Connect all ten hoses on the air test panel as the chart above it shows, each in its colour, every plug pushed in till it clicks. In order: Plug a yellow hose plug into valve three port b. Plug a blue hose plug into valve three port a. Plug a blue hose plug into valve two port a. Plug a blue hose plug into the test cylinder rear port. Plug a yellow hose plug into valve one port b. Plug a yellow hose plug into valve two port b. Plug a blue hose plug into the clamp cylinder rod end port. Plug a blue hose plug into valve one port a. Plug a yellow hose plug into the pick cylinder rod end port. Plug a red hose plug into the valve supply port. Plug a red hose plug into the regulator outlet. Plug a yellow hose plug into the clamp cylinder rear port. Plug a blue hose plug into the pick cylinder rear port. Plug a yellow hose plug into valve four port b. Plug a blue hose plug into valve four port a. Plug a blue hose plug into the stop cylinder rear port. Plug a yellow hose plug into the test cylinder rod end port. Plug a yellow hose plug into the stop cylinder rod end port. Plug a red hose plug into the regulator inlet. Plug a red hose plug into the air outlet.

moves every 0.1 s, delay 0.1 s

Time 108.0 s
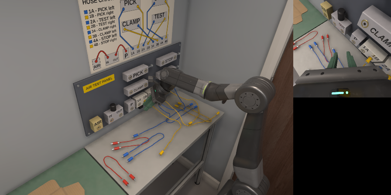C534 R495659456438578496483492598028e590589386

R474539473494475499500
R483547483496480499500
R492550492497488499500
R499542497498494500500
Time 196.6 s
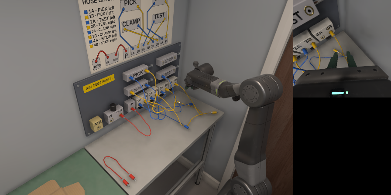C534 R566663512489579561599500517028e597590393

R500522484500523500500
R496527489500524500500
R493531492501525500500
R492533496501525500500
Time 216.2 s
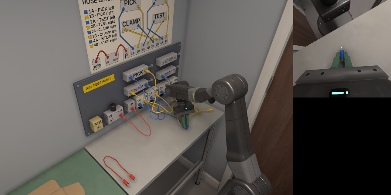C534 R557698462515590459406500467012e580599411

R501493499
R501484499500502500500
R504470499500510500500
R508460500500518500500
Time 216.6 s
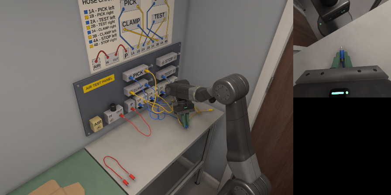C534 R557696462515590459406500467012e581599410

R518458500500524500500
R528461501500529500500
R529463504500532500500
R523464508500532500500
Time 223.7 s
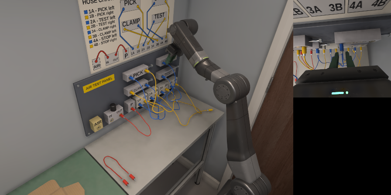C534 R531617509469590530571501571021e582599411

R549507484502496502500
R553519490502495502500
R553528495502494502500
R551534498503494503500
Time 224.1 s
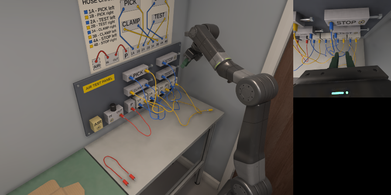C534 R551619501464588531566500575021e596591396

R547539501503494503500
R542543503503494503500
R535548506502493503500
R527553508502493503500
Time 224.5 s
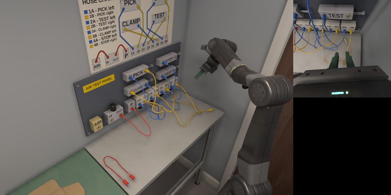C534 R574639502455584531557500582021e604588391

R518557511502494503500
R507558513503494503500
R498559514502494503500
R491558516502495503500
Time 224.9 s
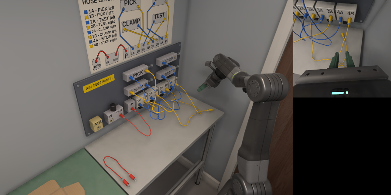C534 R580665508448580529549500587021e606591399

R486554518502496502500
R479544520501497502500
R476532519501498501500
R480518514
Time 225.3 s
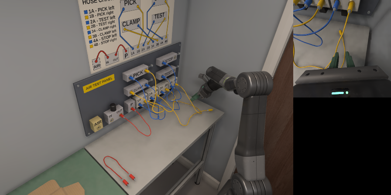C534 R574685515444578527544501590021e604597415

R487507508
R494502503
hold
hold
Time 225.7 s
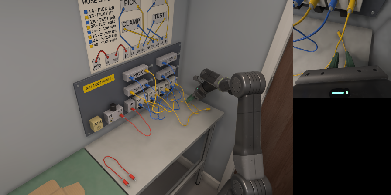C534 R568691520444578527543500590021e601600421

hold
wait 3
R500501502
R498504506500501500500
R495510509499502500500
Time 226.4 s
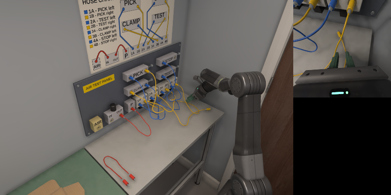C534 R568691520444578527543500590021e601601422

R492514510499502499500
R492513508
R494508504501501500500
R497503500
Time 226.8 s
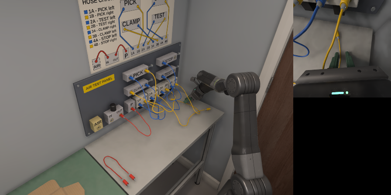C534 R565696525445579527545501589021e599604427

hold
hold
R500499499500500500479
hold
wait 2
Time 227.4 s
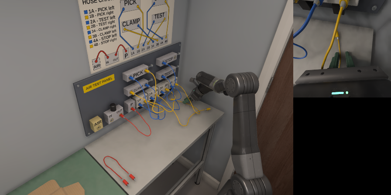C534 R565697525445579528546500589021e599604427

hold
hold
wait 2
R501498497500503500500
R504497496500508500500
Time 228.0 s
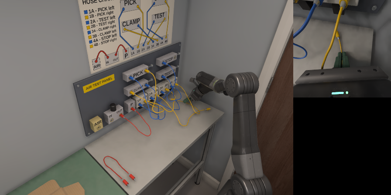C534 R565697525445579528546500589002e599604427

R506495494500516500500
R508494493500523500500
R510494492500529499500
R512495492500533499500
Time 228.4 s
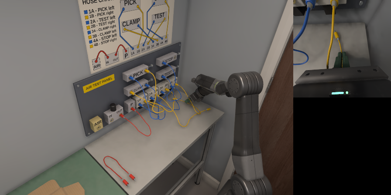C534 R568696523455579542569501572002e598600420

R512496492501531499500
R511496493501528500500
R513497493501521500500
R516498491501512500500
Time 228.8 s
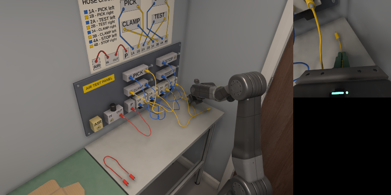C534 R573694520478579557593500536002e595596411

R522500489500505500500
R527502487
R527504485
R522504485
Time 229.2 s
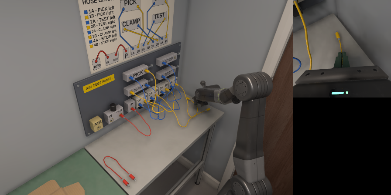C534 R583695515482579559596500529002e598594407

R516503488
R510502492500500500519
R505501495
R502500498
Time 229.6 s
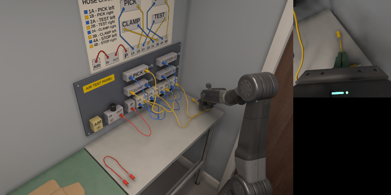C534 R589696511482578559596500529002e601592404

hold
hold
hold
hold
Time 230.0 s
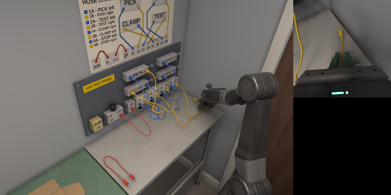C534 R589696511482579559596500529021e601592403

hold
hold
R500493499500500500509
R500487499500501500500
R500484499500504500500
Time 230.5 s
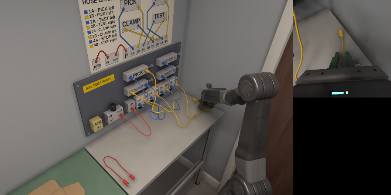C534 R589696511482579559596500529021e601592403

R500483499500507500500
R500483499500511500500
R500484499500514500500
R501484498500516500500
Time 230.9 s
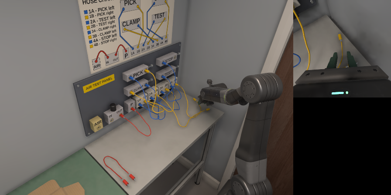C534 R590689511487579560598500521030e601591399

R503484497501519500500
R506485495501523500500
R509486492500526500500
R514492488500529500500
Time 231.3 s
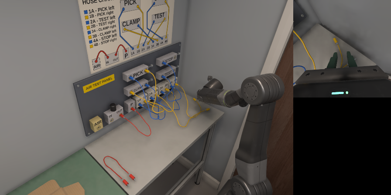C534 R591682509506579561599500490030e600590395

R517500486500531500500
R515510488500529500500
R510517491500525500500
R505517495500517500500
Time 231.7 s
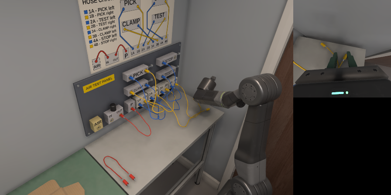C534 R597682504532579553586500448030e598590397

R501513498500508500500
R500506499500503500500
R500502499
hold
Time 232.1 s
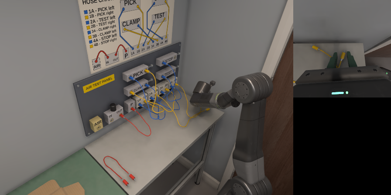C534 R599687503540579547576500435030e595592402

hold
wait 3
R501503499500502500500
R501509500500504500500
R500516500500504500500
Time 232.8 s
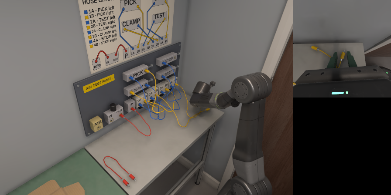C534 R599689503541579545574500433030e595593402

R500520500501503500500
R500518499
R500512499500501500500
R501505499
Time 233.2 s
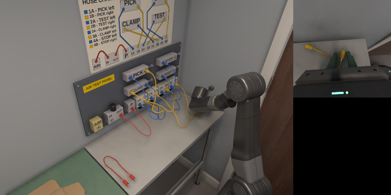C534 R599697503543579544572500430030e592595407

hold
R500500499500500500470
hold
hold
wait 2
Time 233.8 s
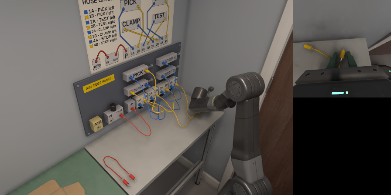C534 R599697503543579544571500430023e592595408

hold
hold
hold
R501494499
R501485499
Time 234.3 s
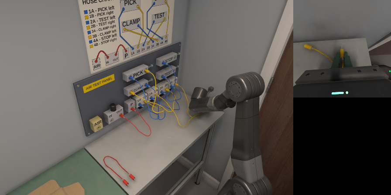C534 R599697503543579544572500430013e592595408

R500471500
R499459500500499500500
R498450499500494500500
R496445498500487500500
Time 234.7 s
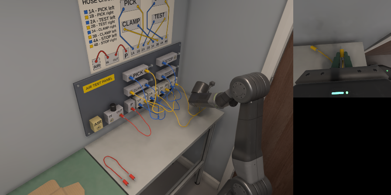C534 R599689504543579544572500430013e594593402

R492445497500480500500
R488449497501474500500
R484454496501471500500
R481457496500470500500
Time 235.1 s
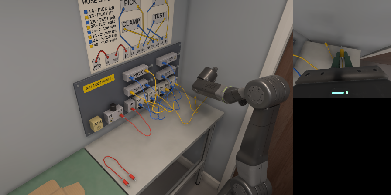C534 R595663503528579555589500454013e601588387

R477461497500470500500
R474465499500470500500
R470471505500469500500
R466477511500469500500
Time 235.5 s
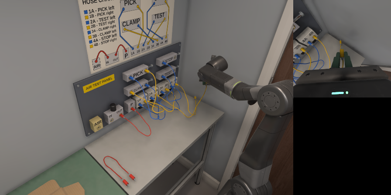C534 R585645502501579562600500498013e606586377

R463488519500469500500
R462496525500469500500
R462503531500471500500
R462506533500473500500
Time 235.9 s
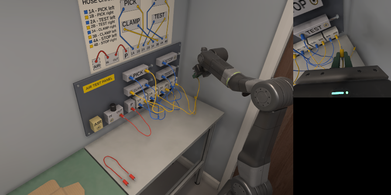C534 R572639508476579557592500538013e602588386

R465507532500480500500
R470506529501487500500
R478505521501493500500
R487503512
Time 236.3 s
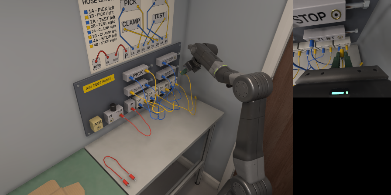C534 R556642522458579545574500568013e596594406

R494500504
R499499500
hold
hold
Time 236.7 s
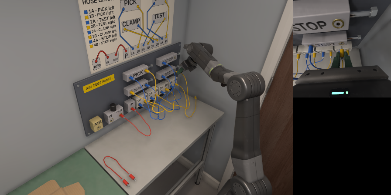C534 R550643527457579544571500571013e594596410

hold
hold
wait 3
R499499499
R498499500500500501500
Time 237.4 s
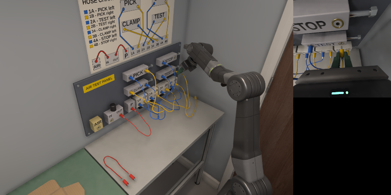C534 R551643528457579544571500571013e594596410

R497499501
R497499502
R497499503
R496499503
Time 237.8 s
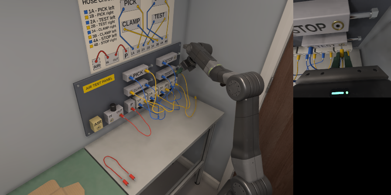C534 R549643529456578544571500571013e593596411

R496498502
R496498502
R495499503
R495499503
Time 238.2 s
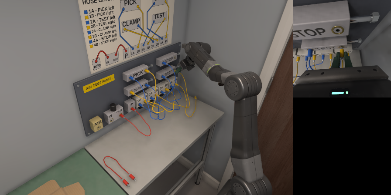C534 R548643530456579544571500570013e592597413

R495499503
R494499505
R493499506
R493499506
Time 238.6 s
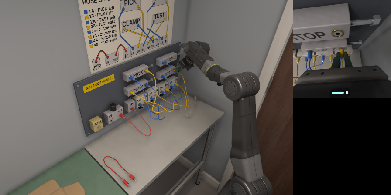C534 R547643531457579543571501570013e591599415

R493499506
R499500500501500500500
hold
R499500499501500501500
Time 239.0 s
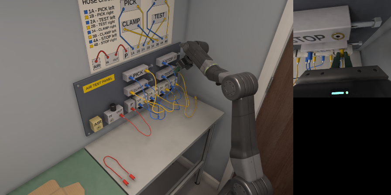C534 R546643532457580543571501571013e591599416

hold
hold
hold
hold
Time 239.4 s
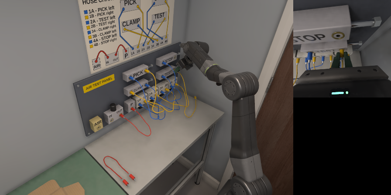C534 R546643532457579543571501570013e591599415

R500499499500500500500
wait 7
R500499499500500500516
hold
hold
hold
R501499498
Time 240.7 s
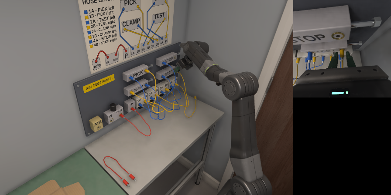C534 R546643532457579543571501570025e591599415

R503496495501500501500
R507492492
R515485484501504500500
R524479477501509500500
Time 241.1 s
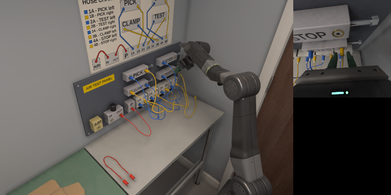C534 R548641530456579544571501570029e592597413

R534482476501514501500
R541493481501518501500
R545509491501522500500
R545522500501526500500
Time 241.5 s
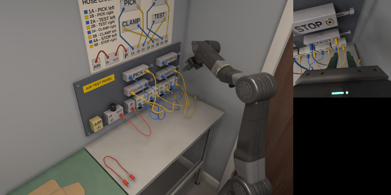C534 R562635522465577553584501555029e598591399

R538535506501528500500
R529543509502528500500
R520546511502526499500
R514548512501525499500
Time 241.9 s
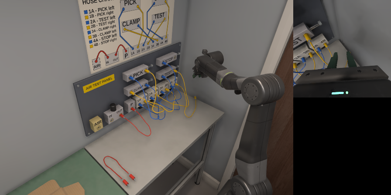C534 R578647523485576563598501522029e600590396

R510551513501523500500
R507553513502521500500
R505550512502515500500
R503545510501508500500
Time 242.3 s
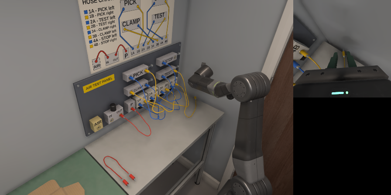C534 R584672529512575565598500482029e594595408

R502533507
R501521504500501500500
R501509501
hold
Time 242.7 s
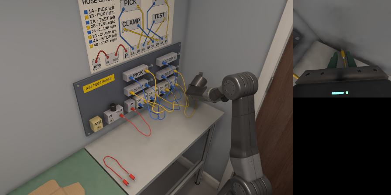C534 R585687533517575564597500475029e591599417

hold
hold
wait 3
R501503500500499500497
R502508501500498500500
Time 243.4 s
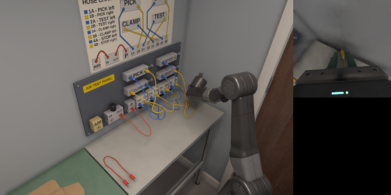C534 R585688533517575564597500475029e591600417

R503514503
R502519503499499500500
R501517503
R501510502
